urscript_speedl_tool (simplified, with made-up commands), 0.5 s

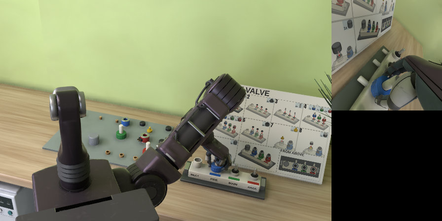R 217 817 1024, 0 100 2, 97 0 -25, 32, tips 11 17 104, 20 61 106, 5 61 105, -8 36 47, -18 35 43. Base. Camera 877, 2 51 86, 100 -5 0

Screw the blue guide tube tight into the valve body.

speedl(in_tool([0.000, 0.000, 0.001, 0.00, 0.00, 0.88]), a=5)
rq_move(202)
set_thumb([0.003, 0.000, -0.001])
set_index([0.000, -0.002, -0.002])
set_middle([0.000, 0.000, 0.000])
set_ring([0.000, 0.000, 0.000])
set_little([0.000, 0.000, 0.000])
set_base([0.000, 0.000, 0.000])
